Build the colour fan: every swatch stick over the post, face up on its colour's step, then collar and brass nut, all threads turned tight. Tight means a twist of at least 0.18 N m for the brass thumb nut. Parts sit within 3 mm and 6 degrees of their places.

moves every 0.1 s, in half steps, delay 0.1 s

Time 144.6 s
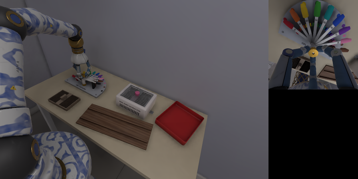C540 R431618424500600500584500445023t500481645i517509646m482509647e415529348

R501498502502612499500i490496495
R501496502503612500500
R501498502501610502500
R500498500500610500500m512494494e471526504
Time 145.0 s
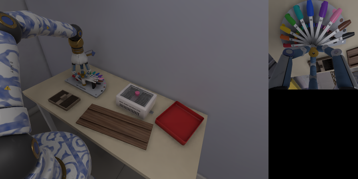C540 R431618424500600500519500402023t500482645i517510646m482510647e411532348

R498496501500584500500e465530503
R498496501502540499500
hold
Rm511493494
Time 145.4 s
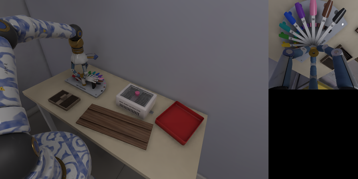C540 R431618424500600500472500404023t500482645i518509646m483510647e405537349

hold
Rt500502499i495498498m505497498
Rt500499500i501500500m500501500
Rm499501500
Rt500498500i501501500m499501500
Rt500498500i501501500m498501500
